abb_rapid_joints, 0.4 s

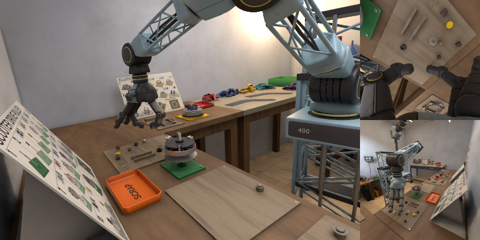R joints 4 53 -71 96 53 71 -23, 513 -513 87, 0 1 -100, 42 -91 -1, 28, tips 0 -26 158, 30 124 157, 0 25 161, -30 123 159. Torso joints 389. Base. Camera 950 187 321, -64 -73 -26, -73 67 -9
MoveAbsJ [4.5,53.3,-70.9,96.3,53.2,71.3,-22.6], vmax, fine, tool0;
g_MoveTo 27.8;
Set_thumb [0.0,-26.4,158.2];
Set_index [30.3,124.3,157.2];
Set_middle [0.0,24.6,160.6];
Set_ring [-30.3,122.6,158.9];
Set_torso [389.0];
Set_base [0.0,0.0,0.0];

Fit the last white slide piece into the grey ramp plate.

MoveAbsJ [11.0,60.9,-71.2,91.9,60.1,72.5,-0.3], vmax, fine, tool0;
Set_thumb [0.0,-26.8,158.4];
Set_index [30.3,123.3,157.7];
Set_middle [0.0,24.7,160.5];
Set_ring [-30.3,125.6,156.1];
